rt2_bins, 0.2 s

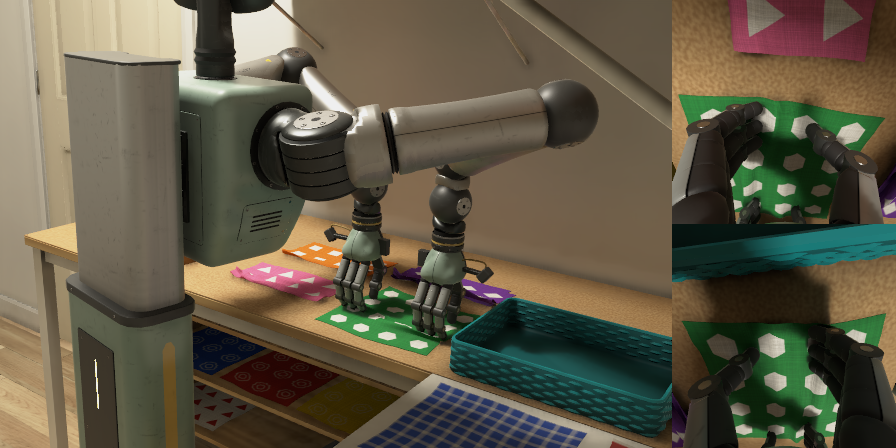R 418 -203 798, 0 0 -100, -99 -16 0, 56, tips 0 -38 145, 23 36 147, 0 36 146, -23 37 147. L 391 -21 800, 0 0 -100, 99 15 0, 50, tips 0 35 145, 23 -33 146, 0 -33 147, -23 -33 146. Base. Camera -649 -1022 1373, 66 69 -28, 73 -69 3

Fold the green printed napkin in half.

0 128 128 128 128 128 128 141 128 128 128 128 128 128 128 128 128 128 128 128 128 128 126 128 128 128 155 128 128 128 128 128 128 128 128 128 128 128 128 128 128 128
